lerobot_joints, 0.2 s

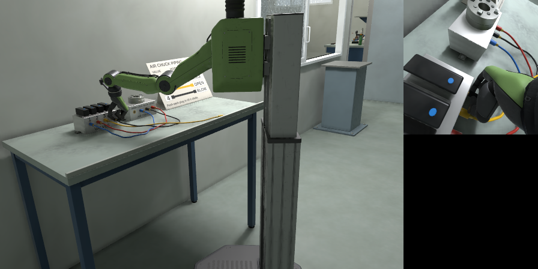R joints 52 16 46 -97 121, 653 -351 893, 42 28 -86, -55 -68 -49, 0, tips 13 37 104, 18 59 108, 6 45 62, -10 43 55. Torso joints 728. Base. Camera 57 1187 1343, 9 -94 -32, -100 -8 -4
{"j1.pos": 51.7, "j2.pos": 16.4, "j3.pos": 46.1, "j4.pos": -96.7, "j5.pos": 120.9, "grip.pos": 0, "thumb_x.pos": 12.5, "thumb_y.pos": 36.7, "thumb_z.pos": 104.0, "index_x.pos": 18.2, "index_y.pos": 58.9, "index_z.pos": 107.6, "middle_x.pos": 6.1, "middle_y.pos": 45.1, "middle_z.pos": 62.3, "ring_x.pos": -9.8, "ring_y.pos": 42.9, "ring_z.pos": 55.5, "t1.pos": 728.4, "forward.pos": 0.0, "left.pos": 0.0, "turn_left.pos": 0.0}

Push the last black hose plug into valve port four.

{"j1.pos": 53.7, "j2.pos": 16.6, "j3.pos": 42.4, "j4.pos": -94.0, "j5.pos": 119.7, "grip.pos": 0, "thumb_x.pos": 20.2, "thumb_y.pos": 55.3, "thumb_z.pos": 91.9, "index_x.pos": 23.4, "index_y.pos": 36.7, "index_z.pos": 92.4, "middle_x.pos": 6.1, "middle_y.pos": 44.7, "middle_z.pos": 62.7, "ring_x.pos": -9.8, "ring_y.pos": 43.0, "ring_z.pos": 55.4, "t1.pos": 728.4, "forward.pos": 0.0, "left.pos": 0.0, "turn_left.pos": 0.0}
